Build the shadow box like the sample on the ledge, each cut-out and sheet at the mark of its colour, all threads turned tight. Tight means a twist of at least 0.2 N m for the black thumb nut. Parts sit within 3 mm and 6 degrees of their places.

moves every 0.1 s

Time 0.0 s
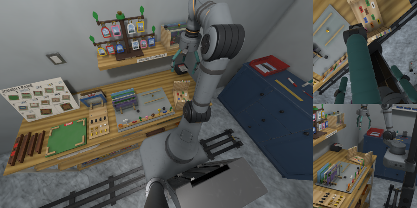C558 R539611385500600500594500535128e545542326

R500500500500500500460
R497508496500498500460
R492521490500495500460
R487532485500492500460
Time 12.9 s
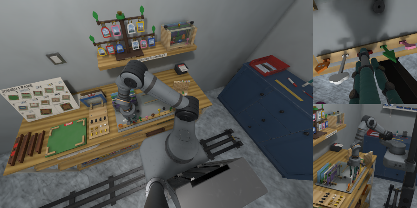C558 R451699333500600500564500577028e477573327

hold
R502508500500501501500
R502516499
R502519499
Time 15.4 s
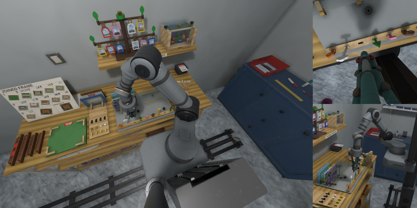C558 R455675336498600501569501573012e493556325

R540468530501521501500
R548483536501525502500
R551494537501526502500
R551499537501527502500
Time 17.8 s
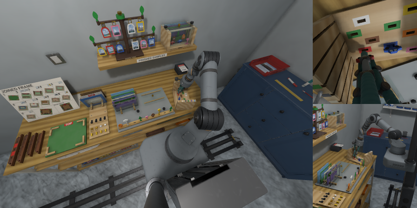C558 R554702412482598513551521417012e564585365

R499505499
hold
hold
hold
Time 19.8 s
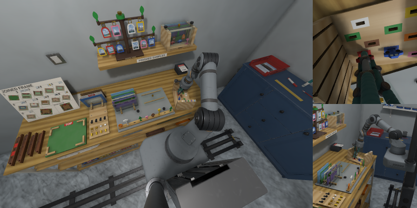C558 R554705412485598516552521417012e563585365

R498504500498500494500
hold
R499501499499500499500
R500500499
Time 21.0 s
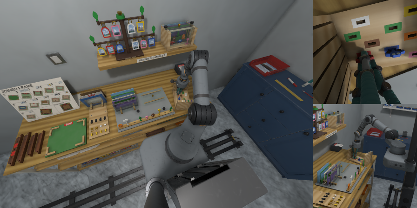C558 R552707412498600507555507417017e554586372

R500500501500500500500
R500500500
hold
hold
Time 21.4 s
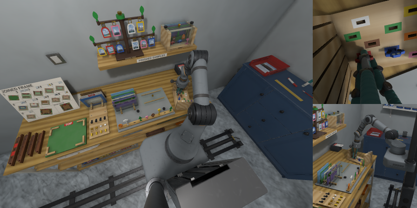C558 R552707412498600507555507417019e553586372

R500487499
R500472499
R500457497
R499448496
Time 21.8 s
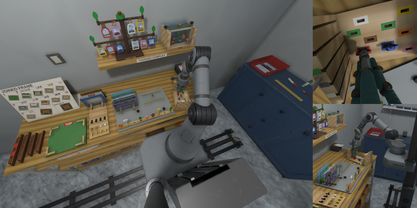C558 R552699412498600507555507417019e553578368

R495443492500497500500
R489444486499492499509
R476455476499483497500
R463471466499475495500
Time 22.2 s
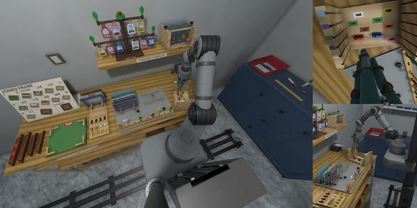C558 R547673406499600508565507425025e550561356

R455486460498469494500
R453495459498467494500
R452500458498466495500
R452501458497466495500e471492480
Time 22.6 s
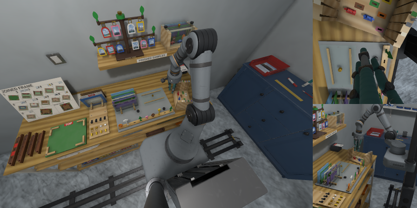C558 R528669388504600508593499463028e537552345

R452500458496467495500
R452500458496467495500
R451501457496466495500
R452501458496467495500
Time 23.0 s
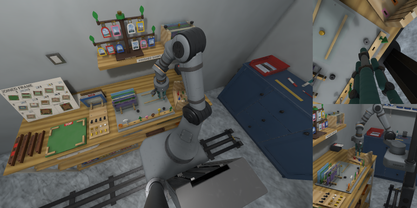C558 R507669369509599507599490513028e523549336

R452500458495467495500
R453502458495467495500
R455512460495468495500
R458524463495471495500
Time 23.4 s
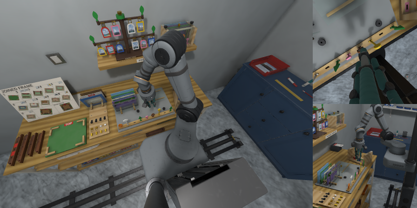C558 R487671351514599507579484559028e506550330

R468539473495479497500
R480550483496487499500
R492547492498494500500e469534507
R498536498
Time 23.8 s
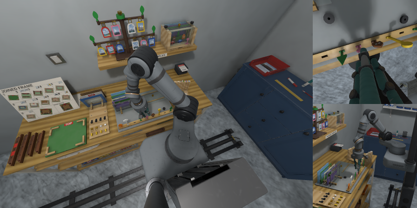C558 R478690342517598506562484577028e486563330

R501520500
hold
hold
hold
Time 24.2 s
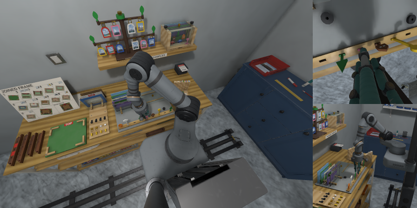C558 R478695342516598506563485576028e484567331

R501513501500500501500
R501524501
R501518501
hold
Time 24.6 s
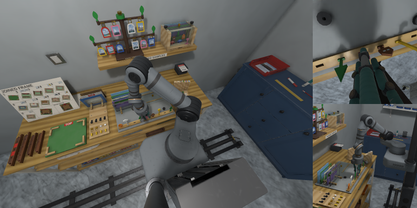C558 R478702343516599506563485576028e482572333

hold
R500499499500500501472
hold
R500500500500500500500
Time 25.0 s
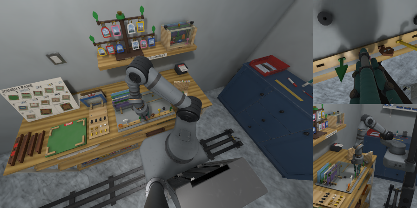C558 R478702343515599506563486576022e482572333

hold
hold
hold
hold
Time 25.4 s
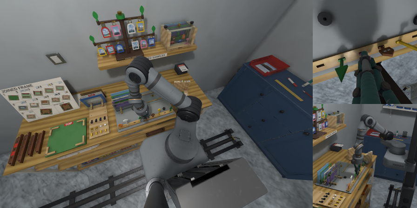C558 R478702343515599506563485576012e482572333

hold
hold
hold
R500486500
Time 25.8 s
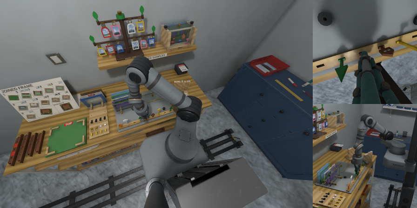C558 R478701343515599506563485576012e482572332

R500470500
R500454500
R502444501500501499500
R508440504500506500500
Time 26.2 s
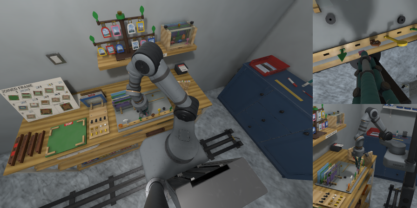C558 R478680343514599506564486576012e491557329

R515442509499512501500
R529453518498521503500
R541467526497530504500
R550482531496536505500
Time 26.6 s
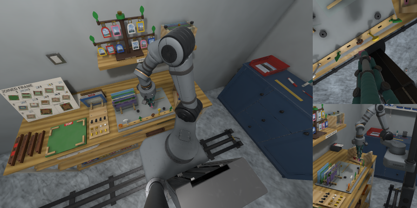C558 R492662352509600498587493548012e514546328

R553493533496539504500
R553499533495539502500
R552500533494539501500
R553501534494539501500
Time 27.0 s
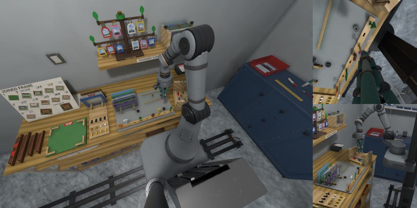C558 R515661366501599486600498492012e531547337

R553501533493539500500
R553501532492539498500
R552503532491538496500
R549513529491535496500
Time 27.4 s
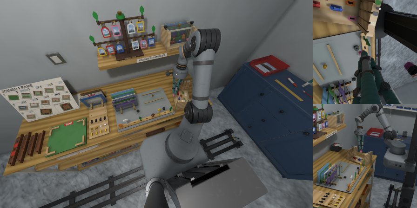C558 R534662379492597476583493444012e544554351

R545526523491532495500
R531543510494522496500e524535529
R516555499497511497500
R505556493
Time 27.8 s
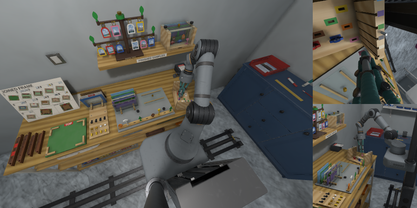C558 R549682384487594468558481421012e555570364

R500552491501501499500
R499542494
R499531497
R499515500
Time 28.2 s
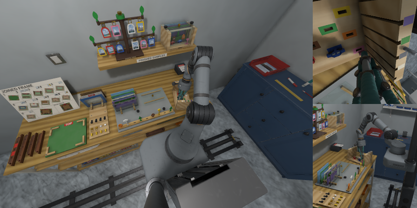C558 R549699381487594469557481420011e556580370

R499504500501499500500
hold
hold
R500503500
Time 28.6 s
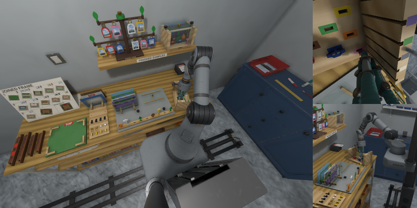C558 R549699382487594469558482420011e556581371

R500506500
R500505500501500500500
R501502500
R502501500
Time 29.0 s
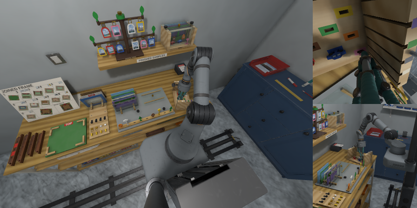C558 R549700382487595470558483420011e556582371

R502501501
R503501501
R503501501
R502501501
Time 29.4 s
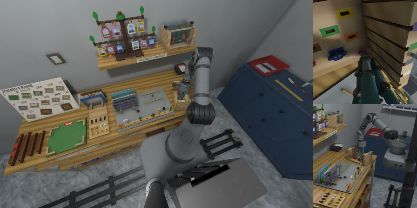C558 R550701382487594470558483420011e557582371

R501501502
R500501503500499498500
R499501503500500497500
R498502501501500495500
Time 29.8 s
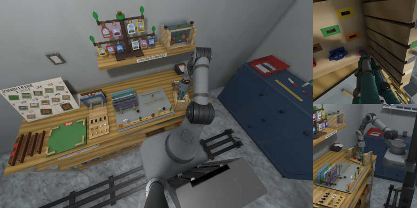C558 R550701383490595469557481420011e556583372

R498503500503500494500
R499502500
hold
hold
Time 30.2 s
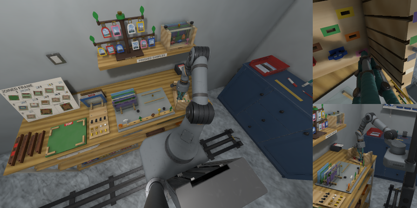C558 R549701382494596471557480420011e553581372

R499502500502500497500
R498504499504500495500
R498504498505500494500
R498503498505500496510
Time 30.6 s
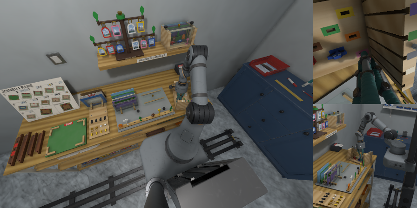C558 R548703382500597478555481419012e550579371

R499502498503500498507
hold
hold
hold
hold
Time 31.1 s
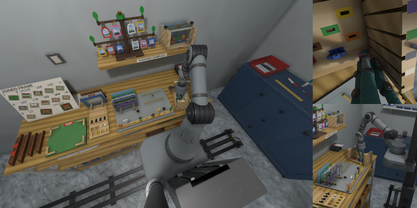C558 R548703381501598479555482418019e548578370

R500488502
R499474505
R499460507
R498451508500499500500
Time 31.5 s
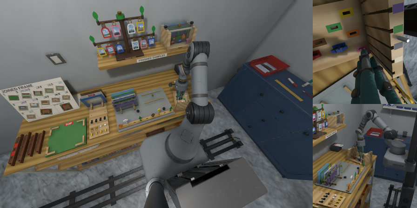C558 R548693383501598480555482418019e548571366

R492446505500493501500
R483448499501485503510
R471462487502474505500
R460478477503464507500e482478470
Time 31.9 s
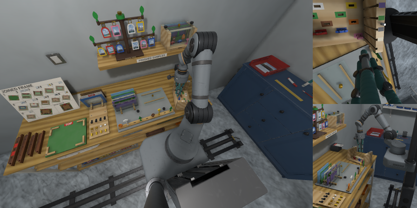C558 R541672382501599483572488432022e544557354

R455490471503459507500e480484473
R455497469503458506500e479487475
R454500468503457506500
R454501468503457506500
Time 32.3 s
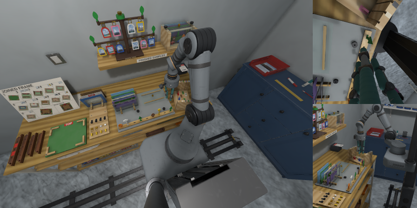C558 R522669369501599489599497487029e535551342

R453501468504457505500
R455502469504458504500
R455508469504458503500
R457517471503460502500
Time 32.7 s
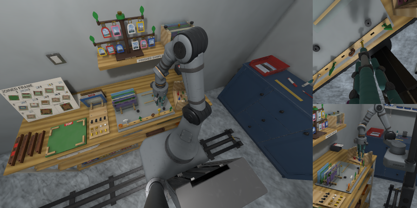C558 R502671356501600497587501549029e523548334

R466533477502468502500
R477545484502478501500
R489543492501489501500
R496533497e483525511
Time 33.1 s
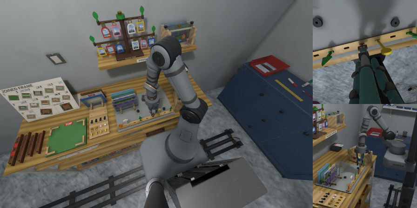C558 R491687348501600500564499577029e506557337

R500518500500500501500
hold
hold
hold
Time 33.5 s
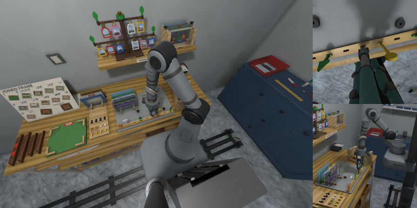C558 R491692348500600500564500577029e504561339

R500511500e499511502
R500522499e496520505
R500526499500500501500
R499524500
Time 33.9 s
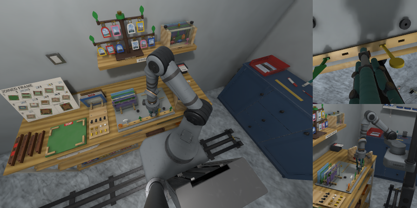C558 R491699348500600500564500577029e502568341

R499514500
hold
hold
R500500500500500500472
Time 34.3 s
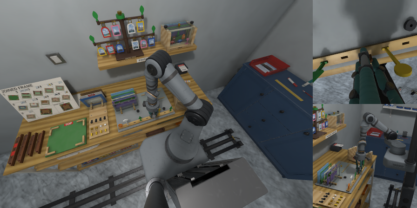C558 R491703348499600500564500577029e501571341

hold
hold
hold
hold
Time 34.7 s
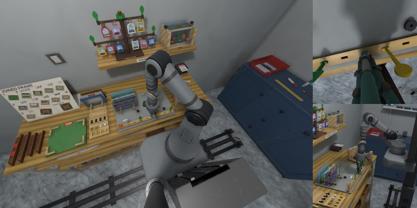C558 R491703348499600500564500577013e501571341

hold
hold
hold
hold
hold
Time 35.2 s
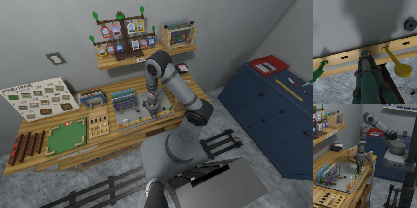C558 R491703348499600500564500577012e501571341

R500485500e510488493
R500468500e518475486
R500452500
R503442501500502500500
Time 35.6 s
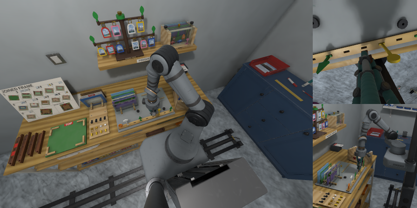C558 R491691348499600501564500577012e508562336

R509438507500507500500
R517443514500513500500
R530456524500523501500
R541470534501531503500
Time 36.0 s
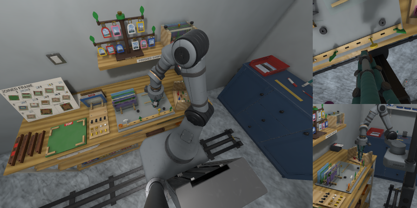C558 R498667354497600502578501563013e527547328

R548485539501536504500
R550495541501538504500
R550500541501538504500
R550501542501538504500
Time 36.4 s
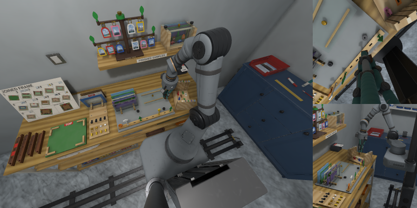C558 R519663371492600505599507512012e542547331

R551501542500539505500
R552501542500539506500
R552501542499539506500e531514517
R550502542499538506500
